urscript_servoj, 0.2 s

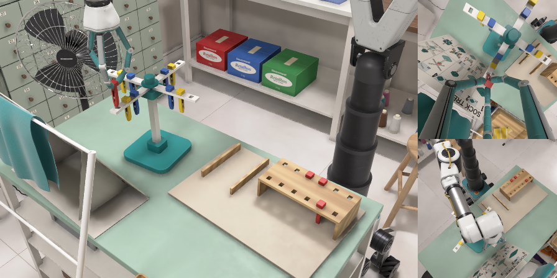R joints 99 15 -102 3 -80 98 62, 756 -309 335, 1 0 -100, -28 96 0, 15, tips 0 -11 199, 13 8 199, -13 8 199. Torso joints 510. Base. Camera 1234 598 907, -52 -60 -61, -74 67 -2
servoj([1.7300, 0.2548, -1.7747, 0.0553, -1.3987, 1.7032, 1.0867])
rq_move(234)
set_thumb([0.000, -0.011, 0.199])
set_index([0.013, 0.008, 0.199])
set_middle([-0.013, 0.008, 0.199])
set_torso([0.510])
set_base([0.000, 0.000, 0.0000])

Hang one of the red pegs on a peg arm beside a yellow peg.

servoj([1.7320, 0.2690, -1.7740, 0.0851, -1.3983, 1.6994, 1.1019])
rq_move(255)
set_thumb([0.000, -0.004, 0.197])
set_index([0.001, 0.002, 0.195])
set_middle([-0.002, 0.003, 0.195])
